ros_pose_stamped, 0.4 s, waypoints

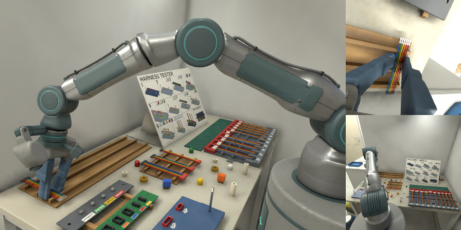R 694 327 22, 1 22 -97, 7 97 22, 21. Base. Camera 165 756 466, 38 -87 -31, -90 -42 8
pose: {position: {x: 0.6941, y: 0.3268, z: 0.0215}, orientation: {x: 0.038, y: 0.993, z: 0.113, w: 0.002}}
gripper: {position: 0.0213}
base: {forward: 0.0000, left: 0.0000, turn_left: 0.000}

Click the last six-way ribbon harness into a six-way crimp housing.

pose: {position: {x: 0.6933, y: 0.3257, z: 0.0371}, orientation: {x: 0.038, y: 0.993, z: 0.109, w: 0.001}}
gripper: {position: 0.0131}
base: {forward: 0.0001, left: 0.0000, turn_left: 0.001}
